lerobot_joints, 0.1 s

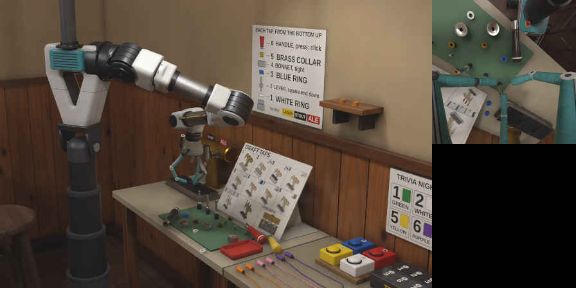R joints 37 66 -76 130 52 -73 1, 363 -250 120, 1 7 -100, 43 90 7, 32, tips 0 -23 167, 19 11 168, -19 11 168. Torso joints 528. Base. Camera -1595 -1310 882, 87 42 -25, 43 -90 0
{"j1.pos": 36.8, "j2.pos": 66.0, "j3.pos": -76.4, "j4.pos": 130.0, "j5.pos": 51.7, "j6.pos": -73.1, "j7.pos": 1.2, "grip.pos": 18, "thumb_x.pos": 0.0, "thumb_y.pos": -22.5, "thumb_z.pos": 167.2, "index_x.pos": 19.5, "index_y.pos": 11.0, "index_z.pos": 167.5, "middle_x.pos": -19.3, "middle_y.pos": 11.1, "middle_z.pos": 167.7, "t1.pos": 527.7, "forward.pos": 0.0, "left.pos": 0.0, "turn_left.pos": 0.0}

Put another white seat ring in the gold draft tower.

{"j1.pos": 30.4, "j2.pos": 72.3, "j3.pos": -80.0, "j4.pos": 132.6, "j5.pos": 43.8, "j6.pos": -66.9, "j7.pos": -3.2, "grip.pos": 18, "thumb_x.pos": 0.0, "thumb_y.pos": -22.6, "thumb_z.pos": 167.2, "index_x.pos": 19.4, "index_y.pos": 11.7, "index_z.pos": 167.4, "middle_x.pos": -19.4, "middle_y.pos": 11.1, "middle_z.pos": 167.6, "t1.pos": 527.8, "forward.pos": 0.0, "left.pos": 0.0, "turn_left.pos": 0.0}
